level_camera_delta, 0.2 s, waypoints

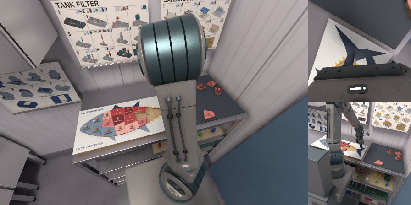R 102 562 477, 15 98 16, 75 0 -66, 33. Base. Head -17 49. Camera 641, 0 75 66, 100 0 0

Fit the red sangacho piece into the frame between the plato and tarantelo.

R609500555499506501500 B500500500 E498499
